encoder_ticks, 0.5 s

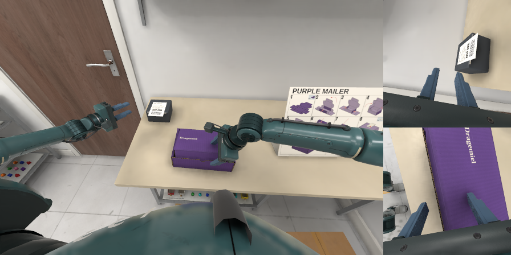R joints 76 30 -97 105 67 -56 -18, 443 -7 111, 19 37 -91, 96 10 24, 73. L joints 39 69 -69 78 -146 -27 132, 579 399 154, 88 -45 -15, -17 0 -99, 30. Torso joints 454. Base. Head 11 46. Camera 108 15 583, 68 13 -72, 19 -98 0
2914,2387,941,3241,2812,1409,1841,73,2497,2834,1266,2933,391,1736,3553,30,454,0,0,2048,2170,2571

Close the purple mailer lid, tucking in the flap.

2885,2363,942,3166,2916,1398,1768,75,2498,2834,1265,2932,391,1736,3553,30,454,0,0,2048,2169,2569
